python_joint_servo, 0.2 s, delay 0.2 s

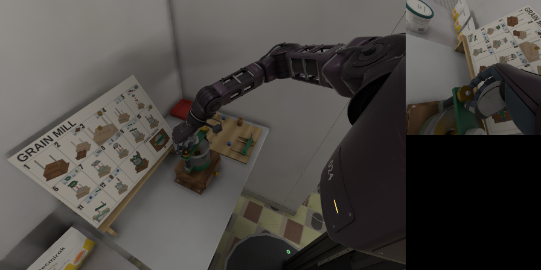R joints 41 61 -64 110 55 -45 13, 460 -190 209, 0 0 -100, 80 60 0, 9, tips 11 27 103, 19 57 106, 3 40 98, -8 36 47, -18 35 42. Torso joints 853. Base. Camera 262 183 742, 22 -63 -74, -96 -29 -4
arm.servo_j([0.723, 1.066, -1.123, 1.925, 0.959, -0.778, 0.223])
arm.gripper.move(0.009)
arm.move_thumb(0.011, 0.027, 0.103)
arm.move_index(0.019, 0.057, 0.106)
arm.move_middle(0.003, 0.040, 0.098)
arm.move_ring(-0.008, 0.036, 0.047)
arm.move_little(-0.018, 0.035, 0.042)
torso.move(0.853)
base.move(0.000, 0.000, 0.000)

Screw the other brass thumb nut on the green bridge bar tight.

arm.servo_j([0.605, 0.995, -1.019, 2.049, 0.561, -1.035, 0.802])
arm.gripper.move(0.000)
arm.move_thumb(0.019, 0.065, 0.080)
arm.move_index(0.016, 0.030, 0.095)
arm.move_middle(0.004, 0.035, 0.096)
arm.move_little(-0.018, 0.034, 0.043)
